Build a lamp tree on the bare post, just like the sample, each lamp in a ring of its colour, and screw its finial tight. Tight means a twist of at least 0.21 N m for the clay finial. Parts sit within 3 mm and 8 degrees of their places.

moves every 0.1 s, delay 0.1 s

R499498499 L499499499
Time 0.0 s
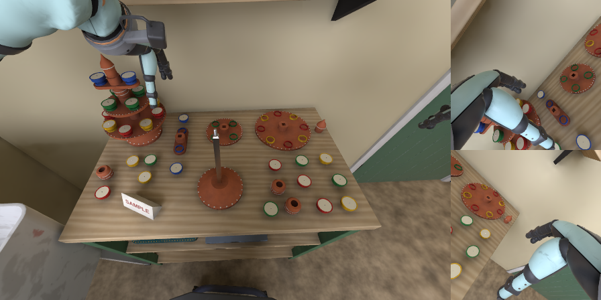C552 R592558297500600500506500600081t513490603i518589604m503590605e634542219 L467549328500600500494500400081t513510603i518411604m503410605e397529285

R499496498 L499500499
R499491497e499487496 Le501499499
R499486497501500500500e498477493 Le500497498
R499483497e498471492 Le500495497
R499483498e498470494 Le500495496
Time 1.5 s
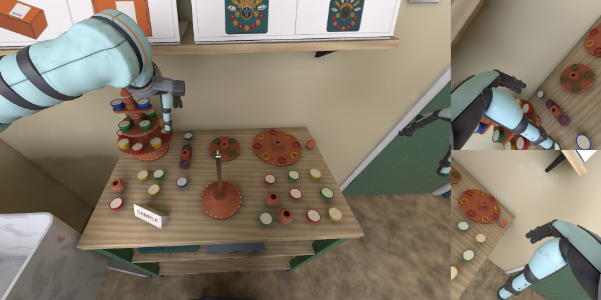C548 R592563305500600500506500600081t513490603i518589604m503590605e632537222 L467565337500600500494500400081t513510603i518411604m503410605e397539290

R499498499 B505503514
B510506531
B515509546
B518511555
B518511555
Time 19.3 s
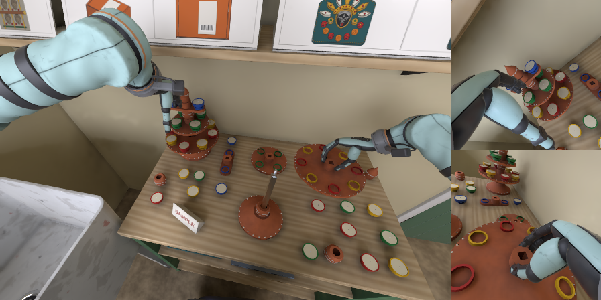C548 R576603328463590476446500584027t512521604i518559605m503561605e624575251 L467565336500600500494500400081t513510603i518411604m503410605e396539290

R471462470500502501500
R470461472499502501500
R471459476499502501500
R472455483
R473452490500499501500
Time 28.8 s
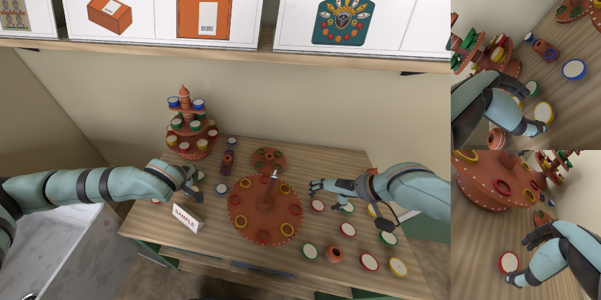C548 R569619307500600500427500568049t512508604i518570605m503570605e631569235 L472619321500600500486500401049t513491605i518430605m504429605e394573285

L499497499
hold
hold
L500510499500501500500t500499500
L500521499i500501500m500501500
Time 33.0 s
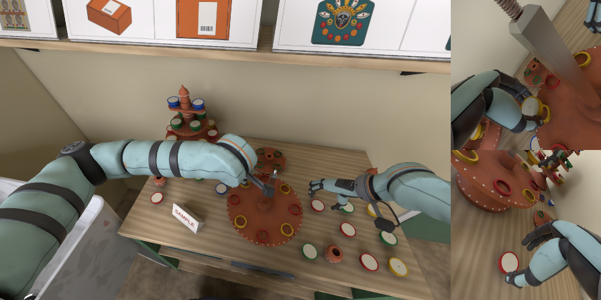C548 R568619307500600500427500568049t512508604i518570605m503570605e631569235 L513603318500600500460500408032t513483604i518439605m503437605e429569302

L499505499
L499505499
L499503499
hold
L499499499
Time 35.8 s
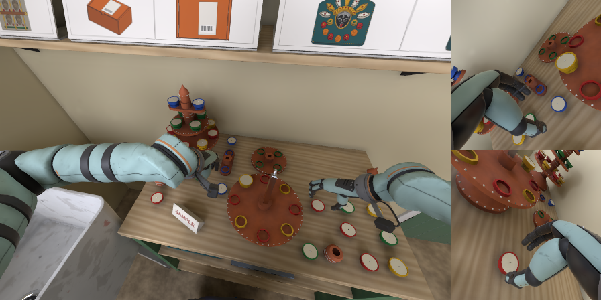C548 R568619307500600500427500568049t512508604i518570605m503570605e631569235 L488601316501600501463501407049t513491605i518430606m503430605e401565292

L451510498500498500500
L451512497500498500500
L453516497500498501500
L456520498500498501500
L462522498
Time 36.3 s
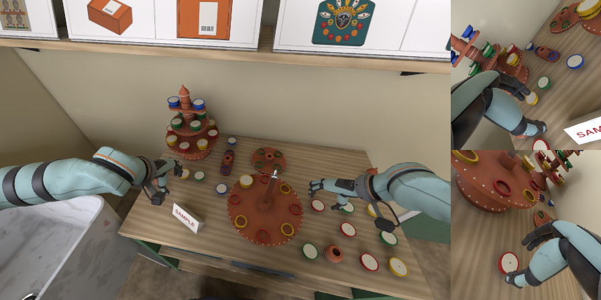C548 R569619307500600500427500568049t512508604i518570605m503570605e631569235 L459608315500600500467500406049t513491605i518430606m503430605e379562271

L469522498500499500500
L479518499500499500500
L488513499
L495506499
hold
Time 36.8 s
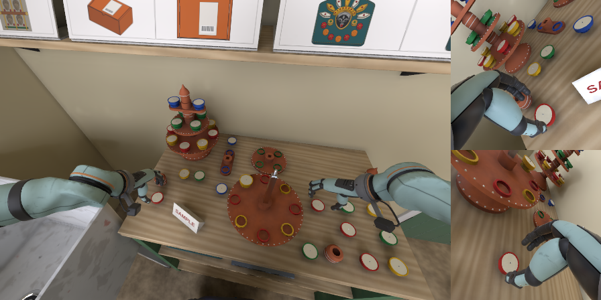C548 R569619307500600500427500568049t512508604i518570605m503570605e631569235 L444619315500600500468500405049t513491605i518430606m503430605e371559259

hold
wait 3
L501499499
hold
hold
hold
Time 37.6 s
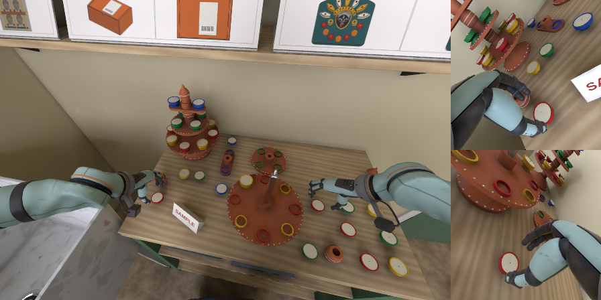C548 R569619307500600500427500568049t512508604i518570605m503570605e631569235 L444619315500600500468500405049t513491605i518430606m503430605e371560259

L500509498t500499500i499501500m500501500
L500519498
L499519499
L499514499
L500507499
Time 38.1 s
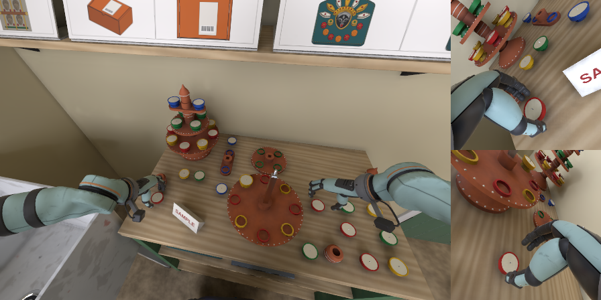C548 R569619307500600500427500568049t512508604i518570605m503570605e631569235 L444627315500600500468500405047t513490605i517431606m503431605e372564259

hold
hold
hold
Lt500495500i500505500m500506500
Lt500490500i500510500m500511500
Lt500496500i500502500m500501500
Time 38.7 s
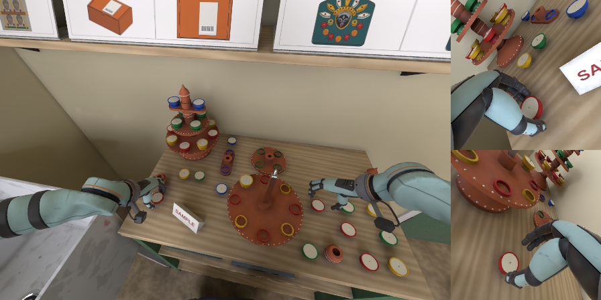C548 R569619307500600500427500568049t512508604i518570605m503570605e631569235 L444628315500600500468500405045t513490605i517432606m503432605e372566258

Li500502500m500501500
Li500502500m500501500
Lt500495499i500506499m500504499
Lt500491498i500508498m500504499
Lt500490498m500504499
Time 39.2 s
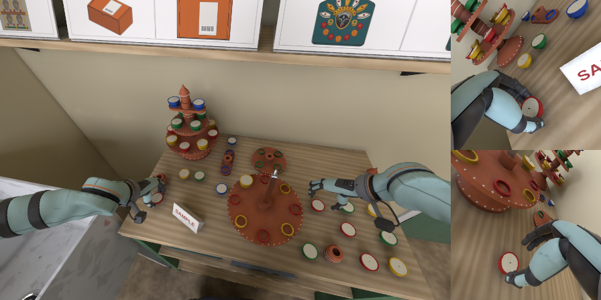C548 R569619307500600500427500568049t512508604i518570605m503570605e631569235 L444628315500600500468500405033t513485605i517439605m503438605e372566258

L501493499500499500500i500506499
L504482498t501490498
L513472497500498500500i500506499
L523464495500497500500i500507499m500504499
L532461494500496500500t501490498
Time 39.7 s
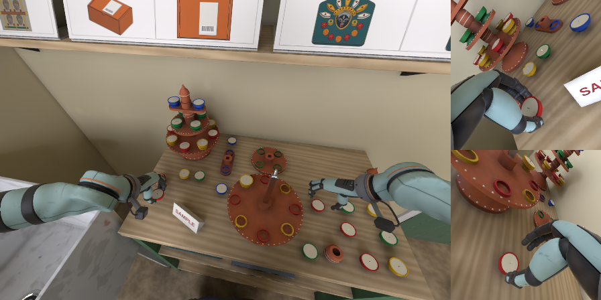C548 R569619307500600500427500568049t512508604i518570605m503570605e631569235 L447621314500600500470500404032t513483604i518439605m503438605e373564261

L540464493500495500500t501489498
L546470492500495500500
L549476492500495500500
L551482492500494501500
L553487491500494501500
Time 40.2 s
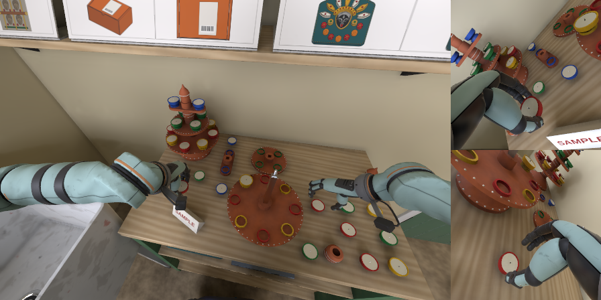C548 R568619307500600500427500568049t512508604i518570605m503570605e631569235 L472603310500600500480500402032t513483604i518440605m503439605e389566282

L553490490500494500500
L553494490500493499500
L548498491500494499500
L538502492500496500500
L525504494500497499500
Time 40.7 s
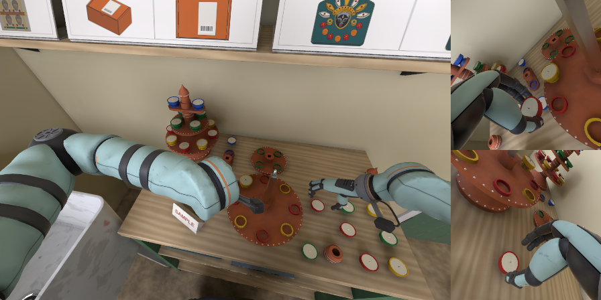C548 R568619307500600500427500568049t512508604i518570605m503570605e631569235 L500601306499600500492500400032t513483604i518440605m503439605e423560302

L511504497500498499500
L502502499
hold
hold
hold
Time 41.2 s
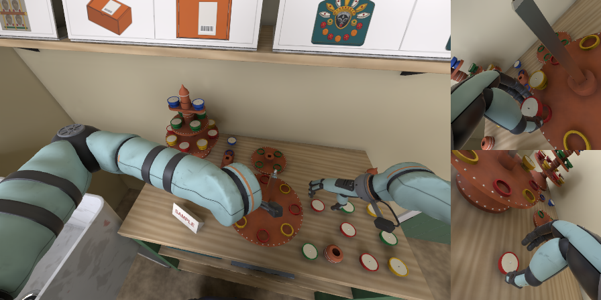C548 R568619307500600500427500568049t512508604i518570605m503570605e631569235 L505603305500600500494500400032t513483604i518440605m503439605e432559304

hold
hold
hold
L498499499
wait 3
L500502498
